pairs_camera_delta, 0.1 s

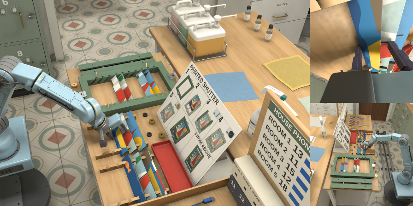R -179 140 1497, 39 58 71, 86 -51 -6, 57. Base. Camera 1968, 2 -74 -67

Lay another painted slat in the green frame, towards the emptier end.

position x=+5 y=-1 z=+2 rotation rx=+1.9 ry=+3.6 rz=-4.6 | base forward=+0 left=+0 turn_left=+0.0
